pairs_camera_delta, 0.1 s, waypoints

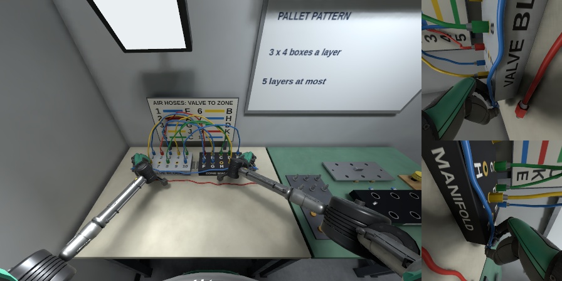R 216 138 724, 72 48 50, -6 -68 73, 8, tips 14 33 125, 24 56 126, 6 56 125, -10 40 58, -21 40 53. L -384 140 717, -79 39 47, -7 70 -71, 8, tips 15 -34 124, 24 -58 126, 6 -55 125, -10 -40 61, -21 -40 55. Base. Head 0 40. Camera 616, 0 -76 -65

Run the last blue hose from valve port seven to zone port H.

R: position x=-3 y=-6 z=-8 rotation rx=+0.1 ry=-0.1 rz=+0.1 grip=-8 thumb thumb_x=+2 thumb_y=+11 thumb_z=-3 index index_x=-2 index_y=-9 index_z=-3 middle middle_x=+0 middle_y=-3 middle_z=-2 ring ring_x=+0 ring_y=+1 ring_z=-2 little little_x=+0 little_y=+1 little_z=-1 | L: position x=+1 y=-6 z=-7 rotation rx=-0.3 ry=+0.5 rz=-0.7 grip=-8 thumb thumb_x=+1 thumb_y=-7 thumb_z=-2 index index_x=-1 index_y=+4 index_z=-2 middle middle_x=+0 middle_y=+1 middle_z=-1 ring ring_x=+0 ring_y=+0 ring_z=-2 little little_x=+0 little_y=-1 little_z=-1 | base forward=+0 left=+0 turn_left=+0.0 | head pan=+0.4 tilt=+0.1
